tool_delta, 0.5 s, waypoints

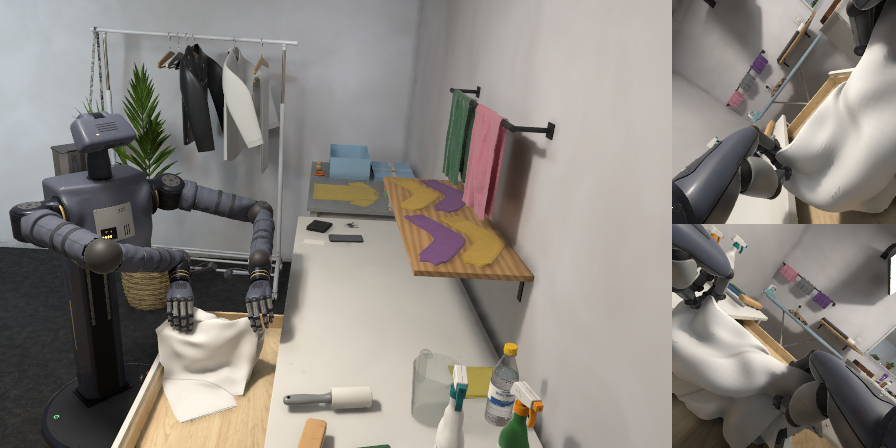R -384 893 1461, 12 90 -42, 25 -44 -86, 8, tips 17 39 123, 22 64 126, 5 60 125, -13 57 121, -28 56 110. L -177 882 1462, 21 88 -43, 9 42 90, 0, tips 16 -47 121, 21 -61 127, 5 -57 125, -13 -50 122, -28 -53 109. Base. Camera 1042, 2 35 94, 100 -6 0

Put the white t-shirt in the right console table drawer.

R512472508501510480492t504540475i497470487m500486494r501496499l500500500 L499530506500508496500t506468479i498531486m500513493r500500500l500500500 B500500500
